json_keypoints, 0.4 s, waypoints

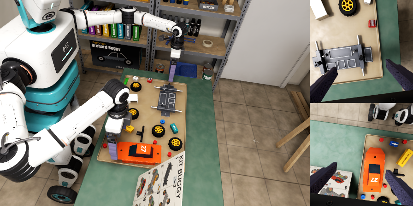R 425 -262 204, 0 0 -100, 0 100 0, 128. L 595 281 153, 0 0 -100, -1 100 0, 128. Base. Camera 555 -709 901, -2 69 -72, 99 13 9
{"right": {"points": [425.1, -262.0, 323.6, 425.0, -335.9, 203.5, 425.5, -187.9, 203.6]}, "left": {"points": [595.1, 280.3, 273.3, 594.2, 354.9, 153.6, 595.9, 206.9, 152.9]}, "base": [0.0, 0.0, 0.000]}

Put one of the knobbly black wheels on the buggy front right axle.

{"right": {"points": [425.2, -261.9, 323.6, 425.0, -335.8, 203.5, 425.5, -187.8, 203.6]}, "left": {"points": [595.0, 280.3, 211.0, 594.7, 334.5, 91.1, 595.9, 226.5, 91.0]}, "base": [-0.1, 0.0, 0.000]}
